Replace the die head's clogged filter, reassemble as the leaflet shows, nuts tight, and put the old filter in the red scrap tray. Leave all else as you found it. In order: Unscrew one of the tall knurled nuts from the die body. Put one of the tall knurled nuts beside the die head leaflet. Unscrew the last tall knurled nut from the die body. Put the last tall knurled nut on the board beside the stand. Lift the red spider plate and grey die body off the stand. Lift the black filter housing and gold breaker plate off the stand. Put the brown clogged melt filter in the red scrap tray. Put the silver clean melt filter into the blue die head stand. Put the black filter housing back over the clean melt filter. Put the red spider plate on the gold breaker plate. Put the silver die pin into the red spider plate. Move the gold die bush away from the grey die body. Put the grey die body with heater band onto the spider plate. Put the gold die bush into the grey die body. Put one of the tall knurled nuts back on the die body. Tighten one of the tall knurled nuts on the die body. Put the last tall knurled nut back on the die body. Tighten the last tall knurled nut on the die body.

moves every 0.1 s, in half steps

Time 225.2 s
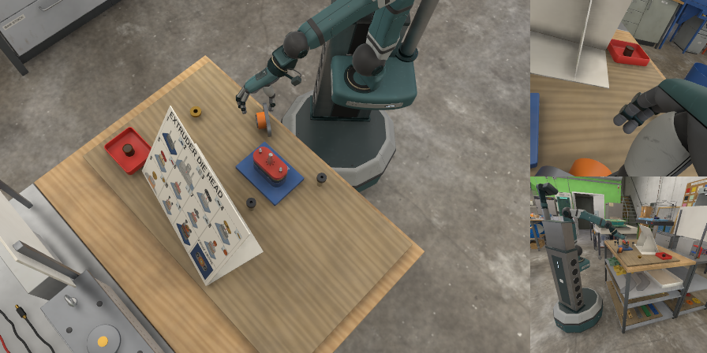C567 R499807437501595467400498490068t515505625i521588626m504589625e603741501

R529516494511486496500
R515514495505494497500
hold
hold
R498500499500500500500
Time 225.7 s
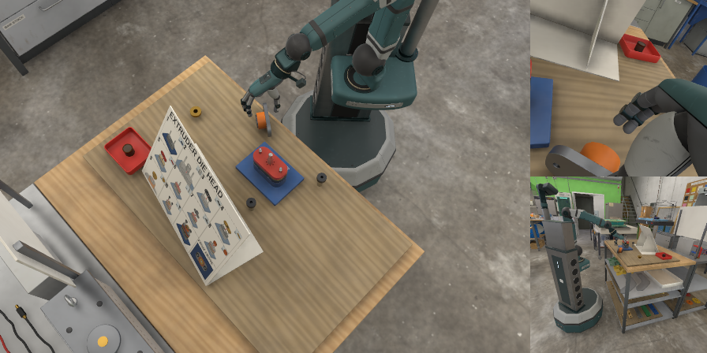C567 R502810437504596471401500486068t515505625i521588626m504589625e603741502

Rt500503500i501497500m500497500
R500510500t500511500i500494500m500496500
R501520498t500503500i500498500m500497500
R500530497t501515499i500491500m500494500
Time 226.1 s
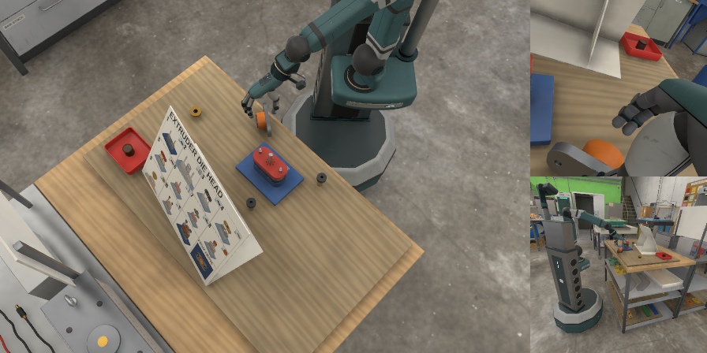C567 R502812436504596471401500486058t515512625i521584626m504585625e603741501

R498536499t500496500i500501500m500499500
R498532499m500501500
R500522500
R500512500
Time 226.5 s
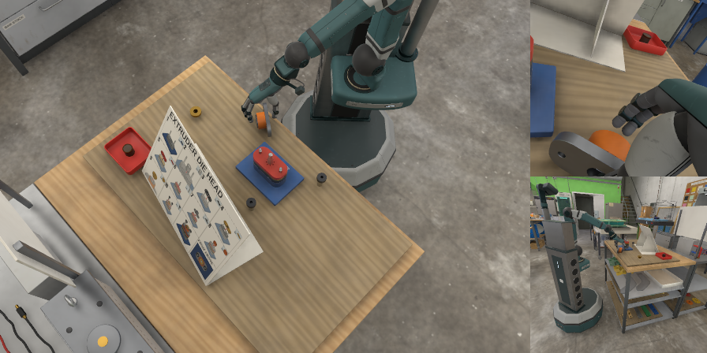C567 R502818436504596471401500486061t515509625i521585626m504585625e601741500

hold
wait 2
Rt500504500i500496500m500495500
hold
Ri500496500m500495500
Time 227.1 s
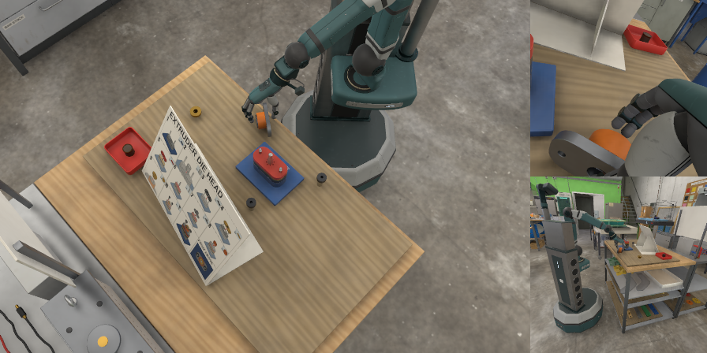C567 R502819436504596471401500486055t515511625i521582626m504581625e601741500

Rt500504500i500496500m500495500
Rt500504500i500495500m500495500
Ri500495500m500495500
Rt500504500i500494500m500495500
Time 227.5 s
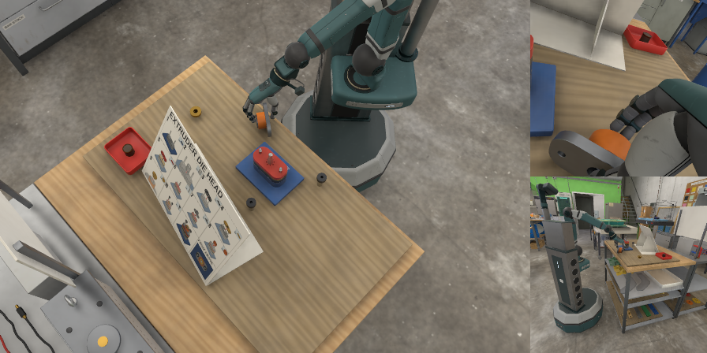C567 R502819436504596471401500486046t515515625i521576626m504576625e601741500

Rt500504500i500494500m500495500
Rt500504500i500494500m500495500
Rt500505500i500494500m500495500
Rt500504499i500497499m500499499
Rt501511498i500492498m500497499
Rt501519496i500488497m500495498
Rt501520496i500487497m500494498
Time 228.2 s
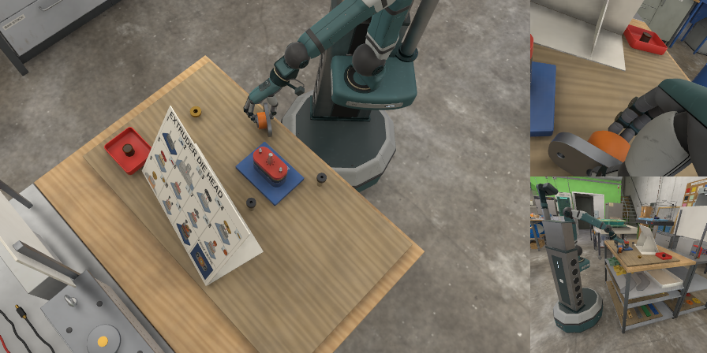C567 R502819436504596471401500486037t515519624i521571625m504571625e601741500

Rt501521495i499485496m500492498
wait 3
R489500501
R477498502504498501500
R469498502506498502500
R463498503507496501500
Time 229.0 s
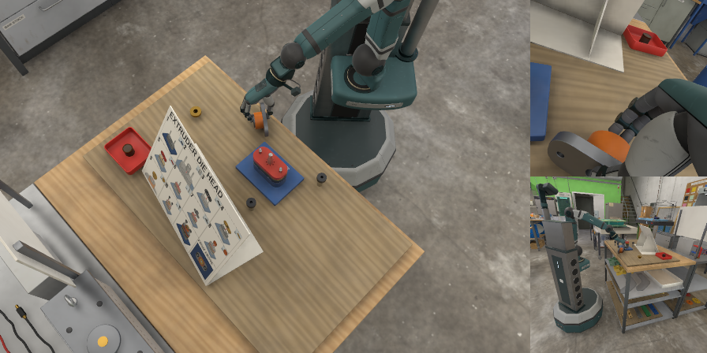C567 R498819436504596473401500485036t516519624i520570625m504570625e598740498

R460498500507496501500
R460498497507494501500
R460496494507492504500
R458496490507490504500
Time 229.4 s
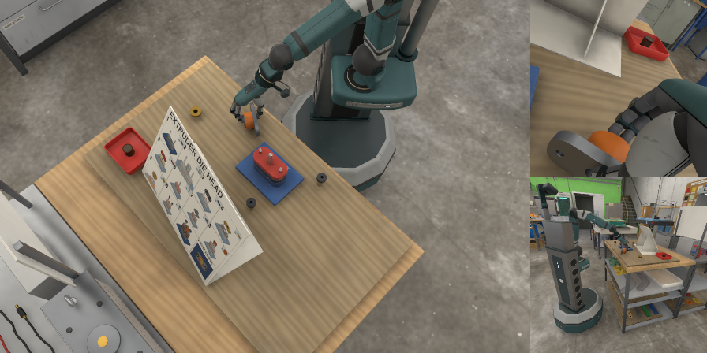C567 R490819436505598479402500481037t515519624i520570625m504571625e590741494

R458498488507490504500
R459498486509490502500
R461498484509488502500
R462498480507488504500
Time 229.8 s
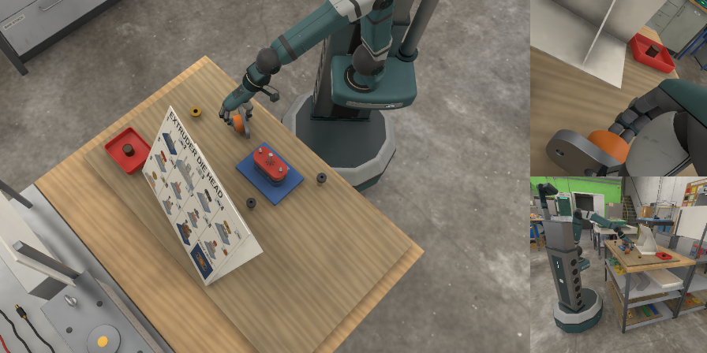C567 R482819433505599486404501473037t515519624i520570625m504571625e582742490

R464498477507488504500
R466498476507488504500
R466498476507488504500
R469498478506488505500
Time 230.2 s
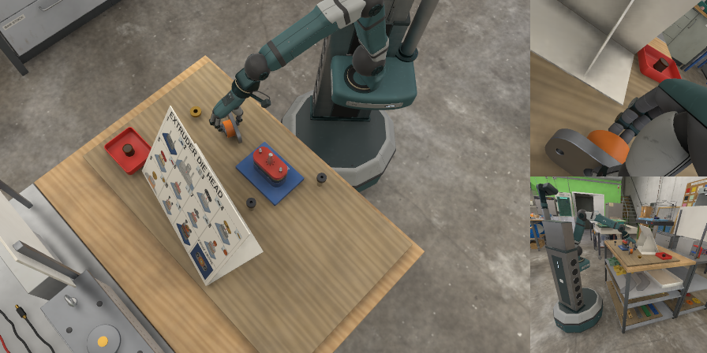C567 R474819428504600492407501464037t515519624i520570625m504571625e574744486

R476498482505490504500
R482498487503494503500
hold
R496498499
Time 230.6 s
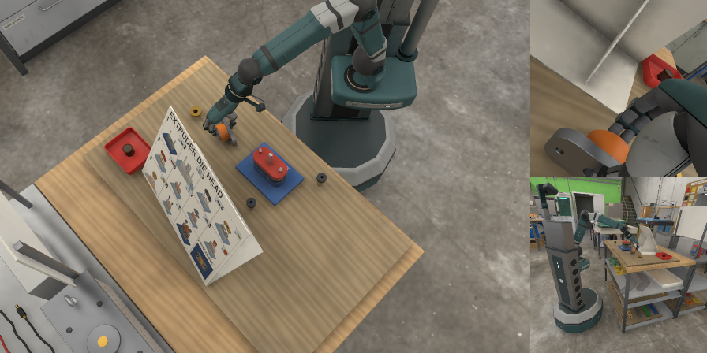C567 R470819425503600495408500460037t515519624i520570625m504571625e570746483

hold
hold
Rt501511499i500493499m500496499
Rt501500500i500499500m500499500
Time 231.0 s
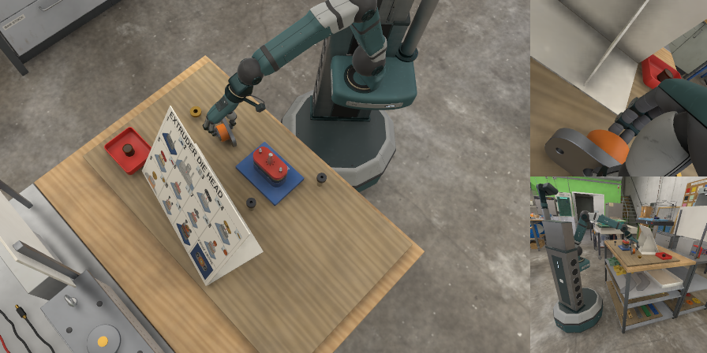C567 R470818425502600494408500460037t515518624i520570625m504571626e570746483

Rt500498500i500502500m500502500
Rt500496500i500504500m500504500
Rt500491500i500512500m500513500
Rt500482499i500522499m500520499
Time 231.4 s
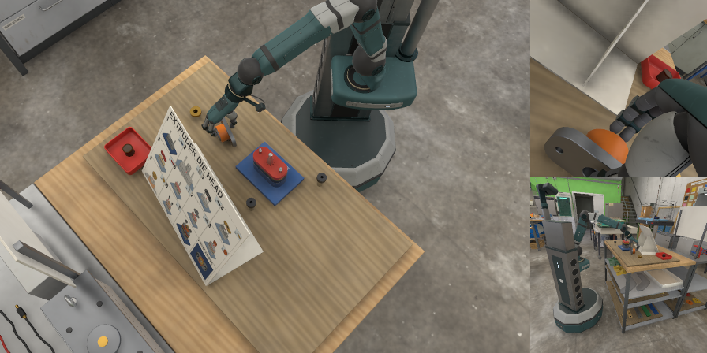C567 R470818425502600494408500460052t515512625i520578626m504579626e570746483

Rt500487500i500517500
Rt500493500m500509500
Rm500502500
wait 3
R503500500
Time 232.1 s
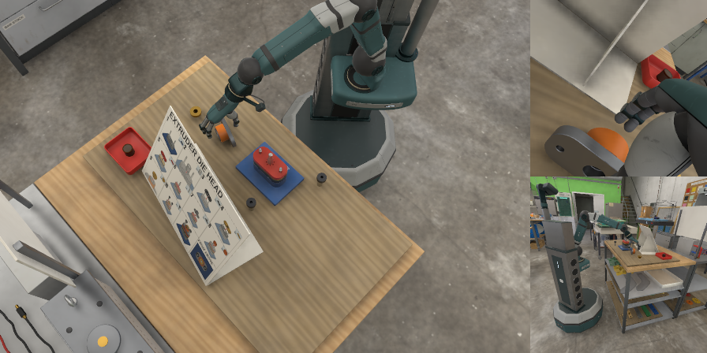C567 R470818425502600494408500460075t515501625i521592626m504592625e570746483

R504500501
R509500502
R510500503
R510500503
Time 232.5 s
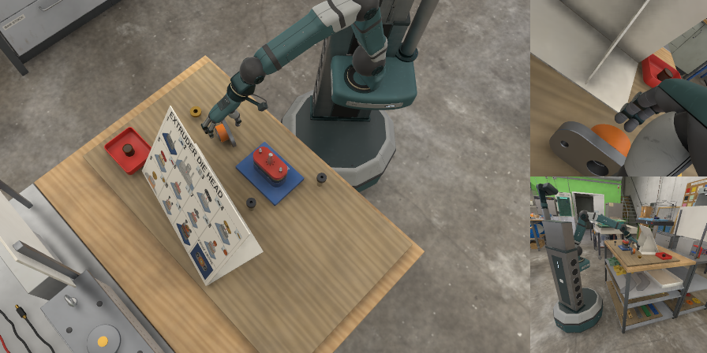C567 R472818425502600494408500460075t515501625i521592626m504592625e571745484

R510502503
R510500503
R509498505
R510498506
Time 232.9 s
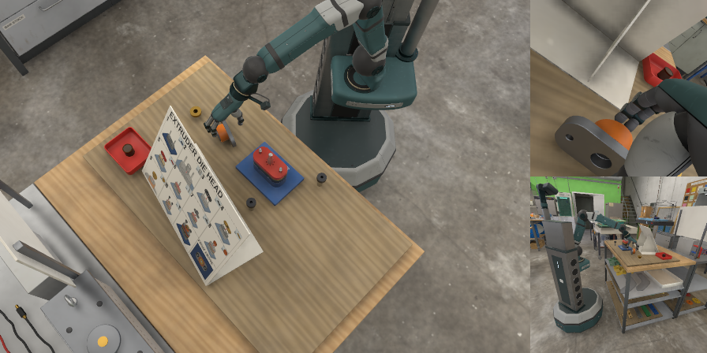C567 R474818426502600494408500460075t515502625i521592626m504592625e573745485

R515496507501498498500
R518490507i501499500
R518486507
R519486509500500500500
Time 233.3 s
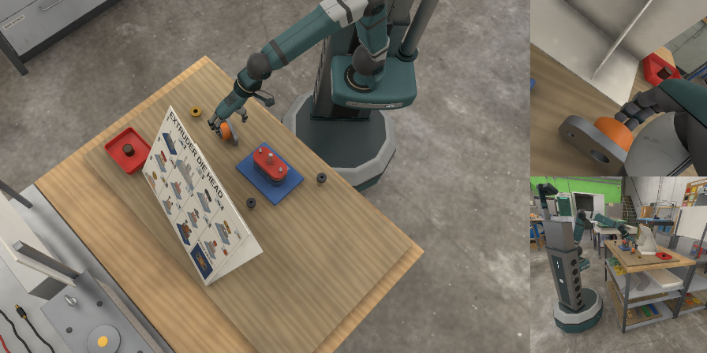C567 R478816428502600495409500459076t515502625i521593625m504593625e576744487

R519486509
R519488509m501498500
R519490509
R519492509m500499500
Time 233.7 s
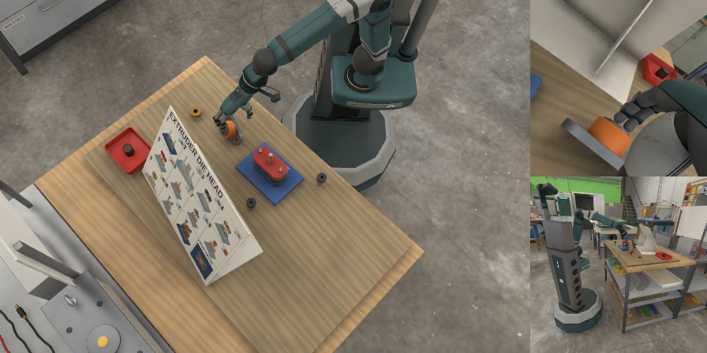C567 R482814430502600495409500459075t515502625i521592625m505591625e580742489

R518494507
R518496507m500501500
R516498506
R512494505
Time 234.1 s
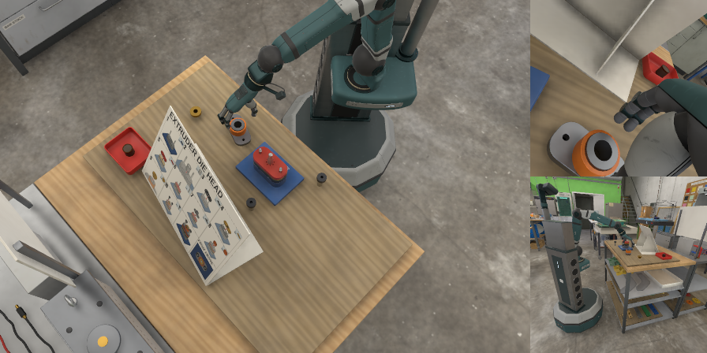C567 R485813431502600495409500459075t515502625i521592626m504592625e584742491

R506488502
R496484499
R482484493
R480490493
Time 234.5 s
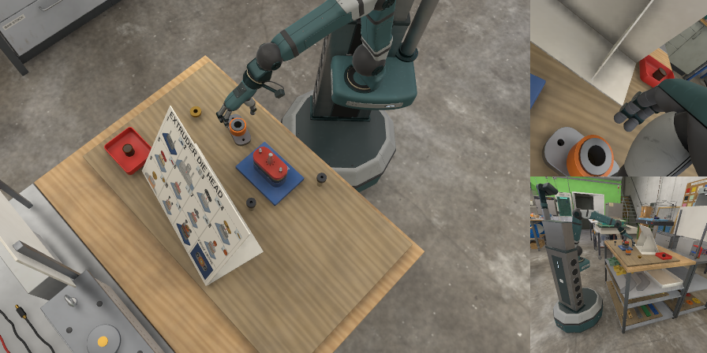C567 R483810431503600495409500459075t515502625i521592626m504592625e584742491

hold
hold
hold
hold
R498522499t501504500i500497500m500498500
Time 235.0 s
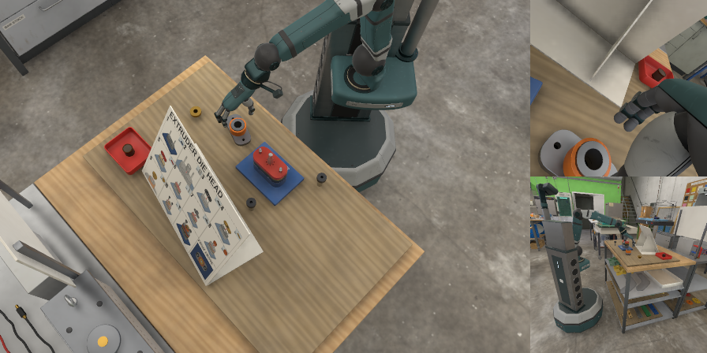C567 R483810431503600495409500459075t515502625i521592626m504592625e583742490

R498548499t501520500i499487500m500493500
R498568499t501508500i499495500m500497500
R498574499t501524497i499485499m500490499
R498560499t500490500i500506500m500502500
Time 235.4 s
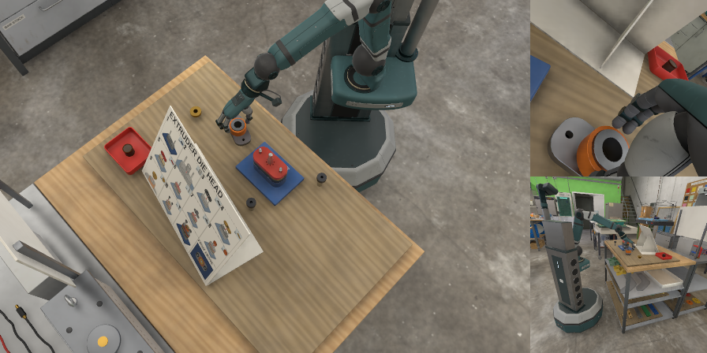C567 R482822430503600495409500459055t516515625i521582626m505587625e579743488

R500538500t499488500
R500518500t499485500i501510500
R500506500t500493499i501504499
Rt500499500i500501500
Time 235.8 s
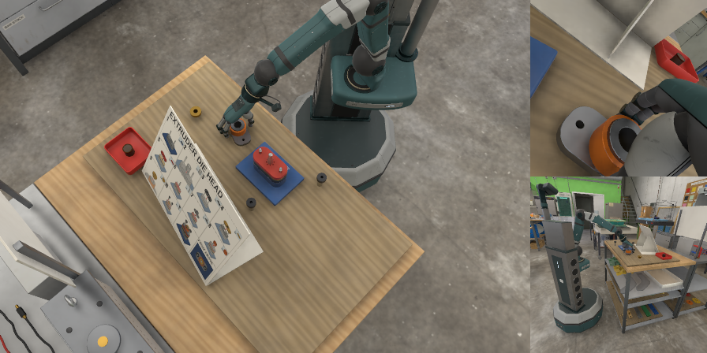C567 R482827430502600495409500459072t515502624i521590625m504589625e578743488

hold
Rt500506500i500494500m500495500
Rt500504500i500495500
Rt500504500i500496500
Rt500504500i500495500m500495500
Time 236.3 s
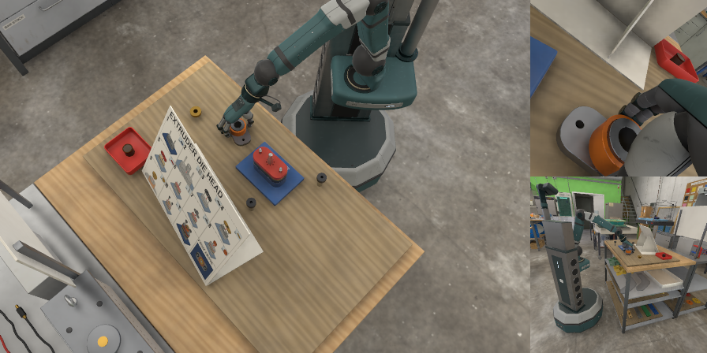C567 R482828430502600495409500459063t515507624i521585625m505585625e578743488

Rt500504500i500495500m500495500
Rt500504500i500495500
Rt500504500i500495500m500495500
Rt500504500i500501500m500495500
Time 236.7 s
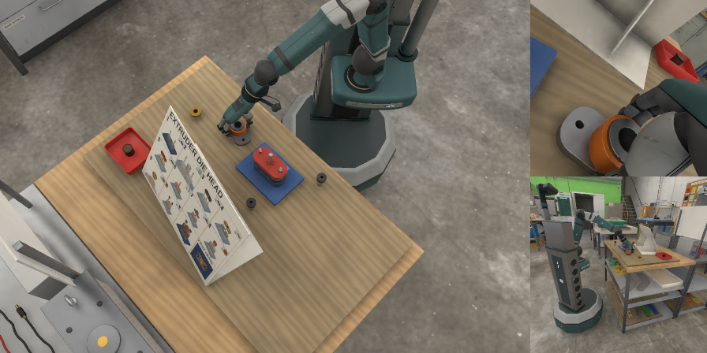C567 R482828430502600495409500459054t515511625i521580626m505581625e578743488

Rt500504500i500501500m499500500
Rt500506500i500495500m500498500
Rt501520497i500485498m500493498
Rt503533492i499477495m500487497
Rt503536491i499476495m500486497
R500500500t503537490i499474494m500485497
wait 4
R500496500
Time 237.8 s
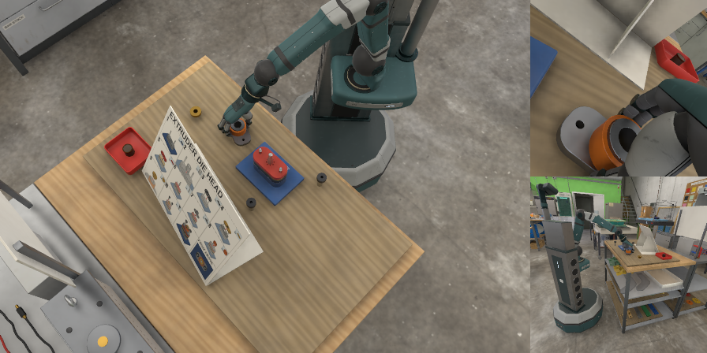C567 R482828430502600495409500459050t515514625i521579625m504579625e578743488

R500490500
R500482500
R500474500
R500472500
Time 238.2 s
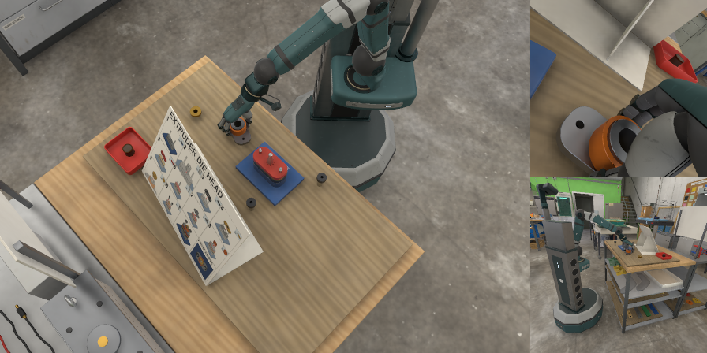C567 R482826430503600495409500459050t515514625i521579625m504579625e579743488

R500474500
R499476502
hold
hold
